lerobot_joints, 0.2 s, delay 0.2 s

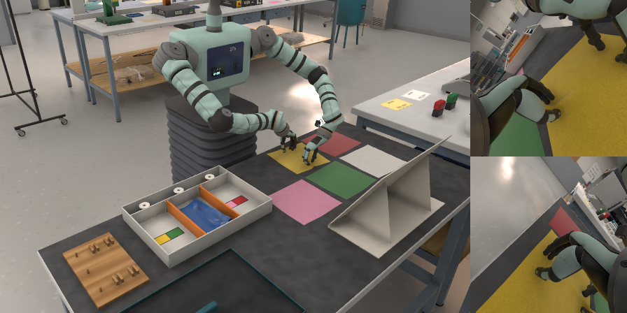R joints 61 6 -88 84 60 -46 24, 283 185 12, 0 2 -100, 5 100 2, 27, tips 13 20 104, 18 59 105, 3 59 105. L joints 39 49 -55 87 113 -65 -51, 417 177 12, 0 -2 -100, 5 100 -2, 20, tips 13 -23 104, 18 -56 105, 3 -56 105. Torso joints 316. Base. Camera 1305 -985 856, -66 56 -50, 65 76 0
{"right_j1.pos": 61.0, "right_j2.pos": 5.7, "right_j3.pos": -88.4, "right_j4.pos": 84.1, "right_j5.pos": 60.4, "right_j6.pos": -46.0, "right_j7.pos": 24.4, "right_grip.pos": 33, "right_thumb_x.pos": 12.8, "right_thumb_y.pos": 19.8, "right_thumb_z.pos": 104.1, "right_index_x.pos": 17.8, "right_index_y.pos": 58.9, "right_index_z.pos": 105.4, "right_middle_x.pos": 3.3, "right_middle_y.pos": 59.2, "right_middle_z.pos": 105.3, "left_j1.pos": 38.5, "left_j2.pos": 49.4, "left_j3.pos": -55.1, "left_j4.pos": 86.8, "left_j5.pos": 113.5, "left_j6.pos": -65.1, "left_j7.pos": -50.7, "left_grip.pos": 25, "left_thumb_x.pos": 12.9, "left_thumb_y.pos": -23.4, "left_thumb_z.pos": 103.6, "left_index_x.pos": 17.7, "left_index_y.pos": -55.8, "left_index_z.pos": 104.9, "left_middle_x.pos": 3.4, "left_middle_y.pos": -56.0, "left_middle_z.pos": 104.9, "t1.pos": 315.8, "forward.pos": 0.0, "left.pos": 0.0, "turn_left.pos": 0.0}

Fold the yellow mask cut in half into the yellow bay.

{"right_j1.pos": 61.4, "right_j2.pos": 5.4, "right_j3.pos": -88.7, "right_j4.pos": 83.3, "right_j5.pos": 61.6, "right_j6.pos": -46.2, "right_j7.pos": 24.0, "right_grip.pos": 44, "right_thumb_x.pos": 12.7, "right_thumb_y.pos": 10.9, "right_thumb_z.pos": 105.0, "right_index_x.pos": 17.8, "right_index_y.pos": 59.2, "right_index_z.pos": 105.4, "right_middle_x.pos": 3.3, "right_middle_y.pos": 59.0, "right_middle_z.pos": 105.4, "left_j1.pos": 38.5, "left_j2.pos": 49.0, "left_j3.pos": -55.3, "left_j4.pos": 86.4, "left_j5.pos": 113.2, "left_j6.pos": -65.0, "left_j7.pos": -50.8, "left_grip.pos": 37, "left_thumb_x.pos": 12.9, "left_thumb_y.pos": -17.4, "left_thumb_z.pos": 105.1, "left_index_x.pos": 17.7, "left_index_y.pos": -58.5, "left_index_z.pos": 105.6, "left_middle_x.pos": 3.5, "left_middle_y.pos": -59.2, "left_middle_z.pos": 105.8, "t1.pos": 315.4, "forward.pos": 0.0, "left.pos": -0.1, "turn_left.pos": 0.0}
